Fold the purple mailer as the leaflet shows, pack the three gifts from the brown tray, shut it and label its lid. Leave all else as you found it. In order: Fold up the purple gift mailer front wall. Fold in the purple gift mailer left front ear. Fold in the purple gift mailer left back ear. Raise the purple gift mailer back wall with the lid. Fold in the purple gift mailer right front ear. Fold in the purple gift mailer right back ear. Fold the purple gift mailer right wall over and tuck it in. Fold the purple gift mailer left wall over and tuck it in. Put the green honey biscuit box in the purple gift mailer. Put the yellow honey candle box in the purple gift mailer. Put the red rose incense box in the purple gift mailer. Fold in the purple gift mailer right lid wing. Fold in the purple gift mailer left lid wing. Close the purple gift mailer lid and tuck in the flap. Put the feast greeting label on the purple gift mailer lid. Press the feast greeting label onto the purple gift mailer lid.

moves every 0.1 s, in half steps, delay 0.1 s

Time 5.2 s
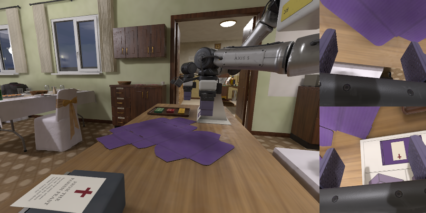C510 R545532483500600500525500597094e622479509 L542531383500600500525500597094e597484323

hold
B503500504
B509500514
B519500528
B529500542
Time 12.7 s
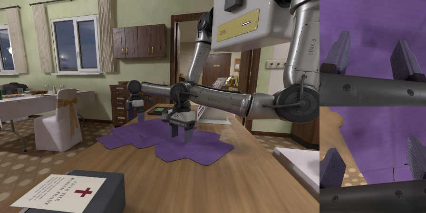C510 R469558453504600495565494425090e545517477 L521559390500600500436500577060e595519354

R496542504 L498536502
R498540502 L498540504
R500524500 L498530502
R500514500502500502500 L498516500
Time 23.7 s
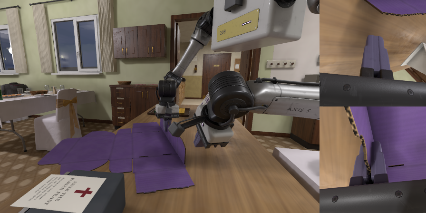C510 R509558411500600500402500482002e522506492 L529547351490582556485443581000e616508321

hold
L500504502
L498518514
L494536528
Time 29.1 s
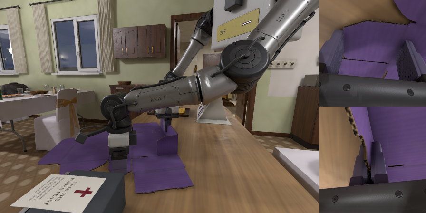C510 R509558411500600500401500483002e522506492 L471565355499600503482497598076e549495345

L504512504490500498500
L504508506480500496500
L504504506472500496500
L504500508466500494504
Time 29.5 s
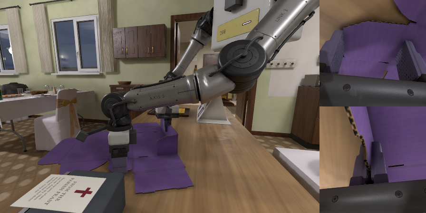C510 R509558411500600500401500483002e522506492 L471564355501600493482507598076e548494346

L504500508462500492500
L504500512460500492500
L504498514462500492500
L504498514462500492504
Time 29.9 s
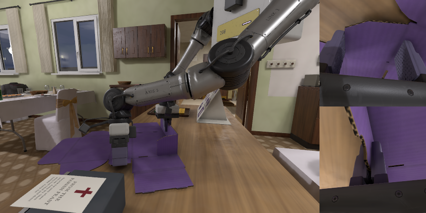C510 R509558411500600500401500483002e522506492 L471561356506594467483533593073e544492352

L504500516462500492500
L504500516466500494516
L504496510488500496500
L506492500512500500500
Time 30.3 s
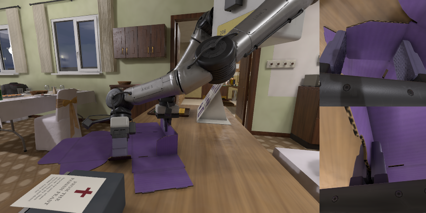C510 R509558411500600500401500483002e522506492 L471559356509585449485552584074e539488360

R502502500 L508498498532500504500
L506508494540500508500
L502512494544500508500
L500514496546500508500
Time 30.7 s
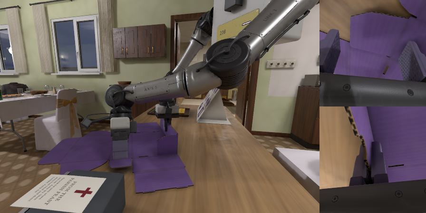C510 R509558411499600500402499482002e522506492 L472560356505596472483528594087e545493349

L500514496546500508500
L502514496546500508500
L502512496546500508500
L500510498544498508500
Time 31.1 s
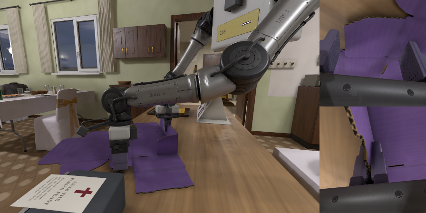C510 R509558411499600500402499482002e522506492 L472562355500600505482495598087e551496343

L498508506528498506500
L498502516
L498490520
L498476516
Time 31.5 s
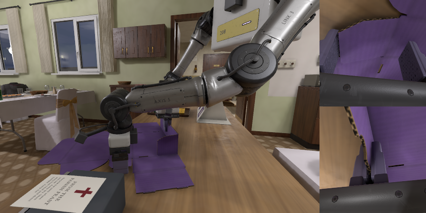C510 R509558411499600500402499482002e522506492 L471563357497598517482483597087e552497343

L498468520
L498468526
L496474532498500498500e494496502
L494480538494500498500
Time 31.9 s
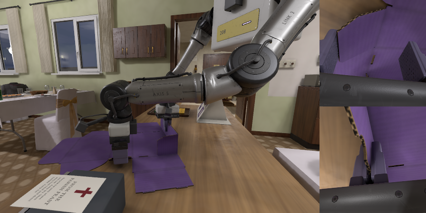C510 R509558411500600500401500483002e522506492 L471556361497599516482484597087e552497343

L494482544
L494482548
L494490552
L492494552
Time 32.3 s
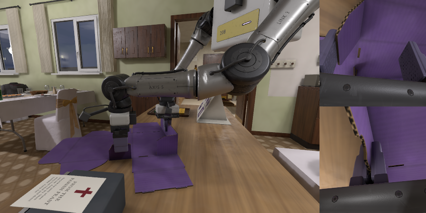C510 R509558411500600500401500483002e522506492 L469552370498599513482486597087e549496347

L490498546
L490506544
L492516542
L494522540
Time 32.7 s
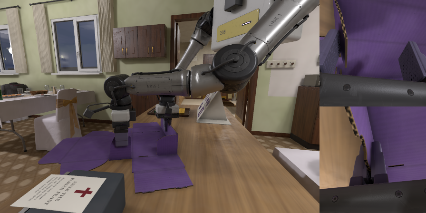C510 R509558411500600500401500483002e522506492 L467553379498599514482486597087e547495353

L496528532
L496532526
L498534518496500500500
L498532512492500500500
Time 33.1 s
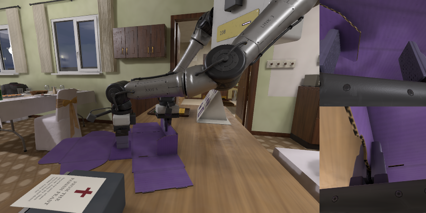C510 R509558411500600500401500483002e522506492 L466560385498599513482487598087e544494360

L500526506492500500500
L500520502
L500512500498500500500
L500512500
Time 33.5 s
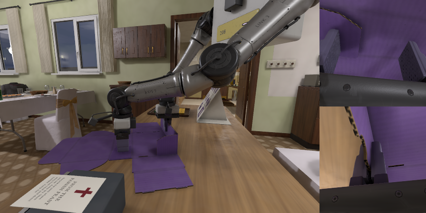C510 R509558411499600500401500483002e522506492 L466563386498600508482492598087e542492363

hold
hold
R500510500 L500482500
R500514500 L500450500
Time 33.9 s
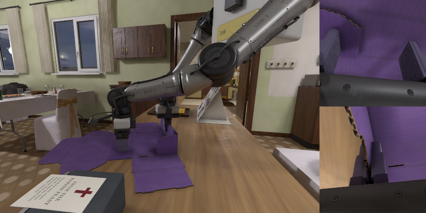C510 R509558411500600500401500483002e522506492 L466563386499600507482493598087e542492363

R500516500 L500414496504504500500
L502404490502510500500
L502428484500528502500
L504464478498548502500
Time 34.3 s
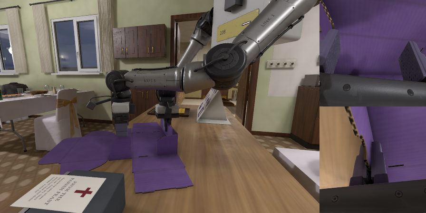C510 R509558411500600500401500483002e522506492 L466545385498600508491491599087e545493355

L504486472496560500500
L504492468496560500500
L506496468498560502500
L506496468498560502500e498486462
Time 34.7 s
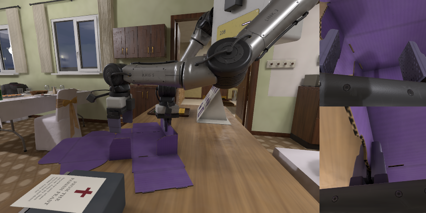C510 R509558411500600500401500483002e522506492 L467543379501600506533494594087e544491349

L506496468496560502500
L504496468496560502500
L504498470498558502500
L504498468498558502500
